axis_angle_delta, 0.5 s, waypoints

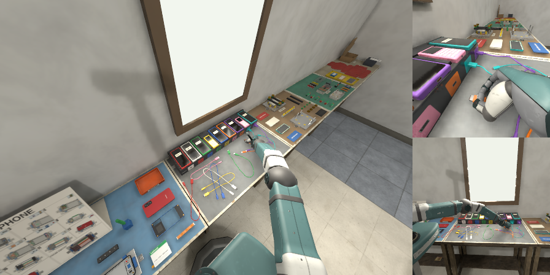R 639 565 0, -7 64 -77, 99 -5 -14, 0, tips 21 42 102, 19 53 107, 6 44 70. Base. Head 52 50. Camera -13 233 825, 40 51 -77, 79 -62 0

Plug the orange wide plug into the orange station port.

position: 0.0 0.0 -0.1; gripper: 0.0; thumb: -0.2 0.3 0.0; index: 0.1 -0.7 -0.4; middle: 0.0 0.0 -0.5
base: 0.0 0.0 0.0
